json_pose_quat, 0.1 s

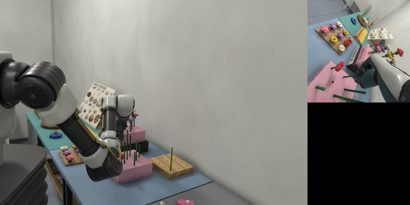R 531 -337 146, 14 -22 -97, 84 54 0, 0, tips 15 38 124, 16 56 125, 7 44 69, -10 41 61, -22 40 55. Base. Camera -632 -452 587, 98 -3 -22, -2 -100 5
{"arm": {"position": [0.531, -0.337, 0.146], "rotation": [0.113, 0.476, 0.870, -0.062], "gripper": 0.000, "thumb": [0.015, 0.038, 0.124], "index": [0.016, 0.056, 0.125], "middle": [0.007, 0.044, 0.069], "ring": [-0.010, 0.041, 0.061], "little": [-0.022, 0.040, 0.055]}, "base": [0.000, 0.000, 0.000]}

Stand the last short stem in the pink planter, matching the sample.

{"arm": {"position": [0.529, -0.339, 0.133], "thumb": [0.015, 0.040, 0.123], "index": [0.016, 0.054, 0.124]}}
